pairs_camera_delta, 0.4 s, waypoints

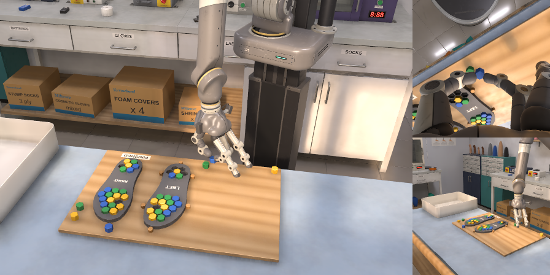R 24 66 1332, 6 86 51, 75 30 -59, 12, tips 0 -22 158, 30 117 163, 0 14 160, -30 116 164. Base. Camera 862, 1 -83 -56

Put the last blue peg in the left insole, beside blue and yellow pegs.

position x=-69 y=+7 z=-16 rotation rx=+0.7 ry=-11.5 rz=-6.7 grip=-12 thumb thumb_x=+0 thumb_y=+1 thumb_z=-1 index index_x=+0 index_y=-1 index_z=+1 middle middle_x=+0 middle_y=-2 middle_z=-1 ring ring_x=+0 ring_y=-1 ring_z=+0 | base forward=+0 left=+0 turn_left=+0.0
